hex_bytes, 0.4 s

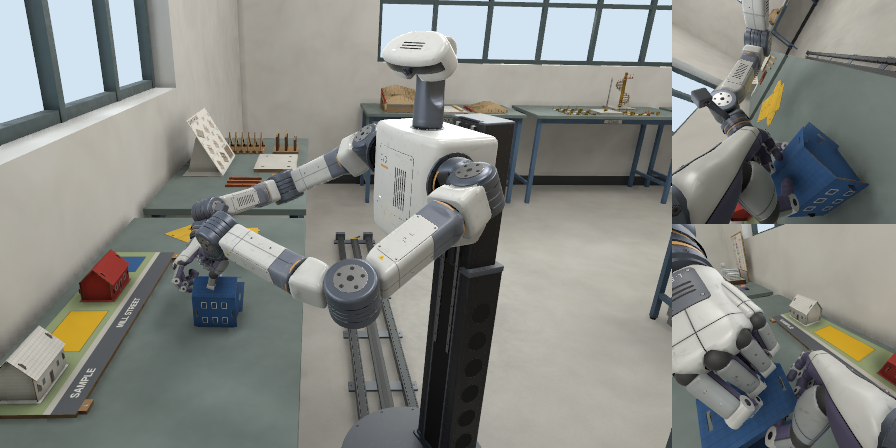R -317 605 1112, 40 81 -44, -73 -1 -69, 27, tips 18 18 106, 16 77 108, 6 43 74, -10 40 66, -21 39 60. L -282 569 1092, -34 93 11, -1 12 -99, 15, tips 17 -27 107, 17 -70 109, 6 -43 74, -10 -40 66, -21 -39 60. Base. Camera 673, 1 36 93, 100 -2 0

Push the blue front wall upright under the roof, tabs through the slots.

8017FC7F8800800800B6A7F480980680080080080080080080080080080080080080E7FC80C8337FB7EFCA57F281D7F57FD7F37FD800800800800800800800800800800800800
